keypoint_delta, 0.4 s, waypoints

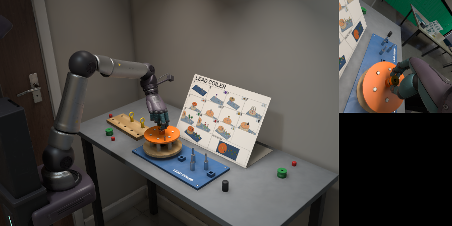R -70 798 1519, 0 100 0, 39 0 -92, 20, tips 10 29 124, 26 62 125, 7 66 125, -10 41 57, -21 41 51. Base. Camera 1733, -2 44 90, 100 5 0

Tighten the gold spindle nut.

R499500499504501489494501512t500499500i500502500m500502500r501500500l500500499 B500499500
